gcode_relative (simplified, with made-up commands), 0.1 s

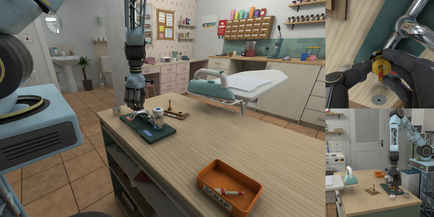R 514 203 77, 0 0 -100, -90 -45 0, 33, tips 0 -26 175, 30 13 173, 0 31 178, -30 12 173. Camera 129 -455 386, 59 70 -40, 76 -65 -1

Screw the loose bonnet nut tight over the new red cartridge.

G91 G1 X0.2 Y-0.7 Z0.7 A0.0 B0.0 C-10.8 S18.7
M100 (thumb) 0.0 -2.6 1.8
M100 (index) 0.0 2.2 1.7
M100 (ring) 0.0 1.1 1.3
